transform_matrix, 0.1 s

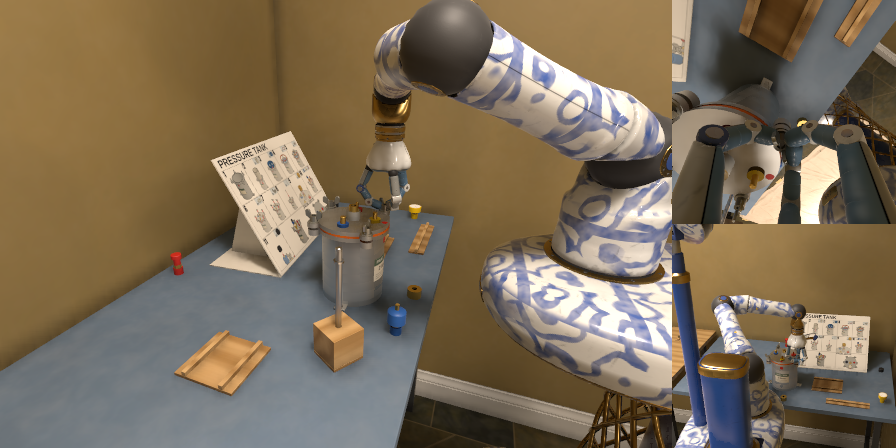R 428 -115 169, -1 1 -100, -100 6 1, 9, tips 0 -15 132, 10 4 130, 2 11 129. Base. Camera 276 649 453, 30 -87 -38, -94 -33 0
matrix: -0.059 -0.998 -0.005 0.428 -0.998 0.059 0.015 -0.115 -0.014 0.006 -1.000 0.169; gripper: 0.009; thumb: 0.000 -0.015 0.132; index: 0.010 0.004 0.130; middle: 0.002 0.011 0.129
base: 0.000 0.000 0.000

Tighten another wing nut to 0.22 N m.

matrix: -0.076 -0.997 -0.008 0.430 -0.997 0.076 0.013 -0.116 -0.012 0.009 -1.000 0.169; gripper: 0.000; thumb: 0.000 0.000 0.121; index: -0.007 -0.004 0.116; middle: 0.006 -0.010 0.117
